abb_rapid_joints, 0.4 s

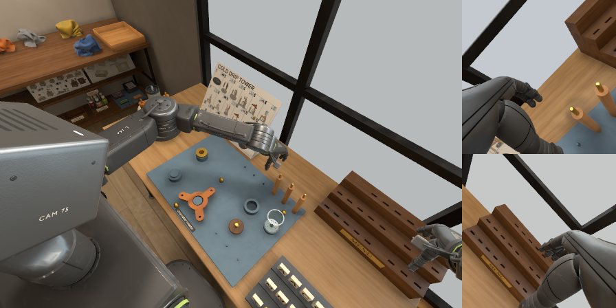R joints 128 80 -115 98 -93 67 -162, 519 -443 335, 0 0 -100, 100 0 0, 81, tips 13 -10 103, 18 89 104, 3 90 105, -11 90 102, -24 88 86. L joints 86 13 -91 81 55 -68 63, 605 -39 194, -1 0 -100, -98 21 1, 66, tips 13 0 104, 20 -79 106, 5 -79 106, -8 -34 56, -18 -33 50. Torso joints 750. Base. Camera 141 -205 820, 48 39 -78, 66 -75 3
T_ROB_R: MoveAbsJ [128.3,80.3,-114.8,97.7,-93.2,66.7,-162.0], vmax, fine, tool0;
T_ROB_R: g_MoveTo 80.6;
T_ROB_R: Set_thumb [12.6,-10.4,103.3];
T_ROB_R: Set_index [17.7,89.0,104.3];
T_ROB_R: Set_middle [3.3,89.6,105.3];
T_ROB_R: Set_ring [-10.5,89.9,102.2];
T_ROB_R: Set_little [-23.7,87.8,85.8];
T_ROB_L: MoveAbsJ [86.3,13.4,-91.4,81.0,55.0,-68.1,62.7], vmax, fine, tool0;
T_ROB_L: g_MoveTo 66.3;
T_ROB_L: Set_thumb [12.9,0.1,104.5];
T_ROB_L: Set_index [20.0,-78.7,105.5];
T_ROB_L: Set_middle [5.1,-78.9,105.6];
T_ROB_L: Set_ring [-8.0,-33.7,55.9];
T_ROB_L: Set_little [-17.5,-33.0,49.7];
Set_torso [749.6];
Set_base [0.0,0.0,0.0];

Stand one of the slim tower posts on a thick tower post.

T_ROB_R: MoveAbsJ [128.4,80.2,-114.8,97.8,-93.3,66.8,-161.8], vmax, fine, tool0;
T_ROB_L: MoveAbsJ [84.6,7.0,-91.8,75.5,53.2,-66.8,63.3], vmax, fine, tool0;
T_ROB_L: g_MoveTo 67.0;
T_ROB_L: Set_thumb [12.9,0.9,104.4];
T_ROB_L: Set_middle [5.1,-79.6,105.6];
T_ROB_L: Set_ring [-8.1,-33.5,55.0];
T_ROB_L: Set_little [-17.3,-33.0,49.8];
Set_base [-0.1,-0.2,0.0];
